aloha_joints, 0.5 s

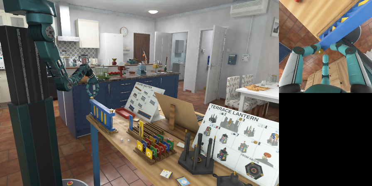R joints -102 17 100 -12 -79 -163, 9 443 211, 0 0 -100, -12 -99 0, 33, tips 0 -25 153, 21 12 153, -22 12 153. Torso joints 837. Base. Camera 1009 -607 589, -45 86 -25, 88 47 2
[-1.783, 0.294, 1.746, -0.217, -1.375, -2.846, 0.22, 0.000, -0.025, 0.153, 0.021, 0.012, 0.153, -0.022, 0.012, 0.153, 0.837, 0.000, 0.000, 0.000]

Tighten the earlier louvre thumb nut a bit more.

[-1.830, 0.326, 1.695, -0.171, -1.342, -2.897, 0.22, 0.000, -0.025, 0.153, 0.021, 0.013, 0.153, -0.022, 0.013, 0.153, 0.837, 0.000, 0.000, 0.000]
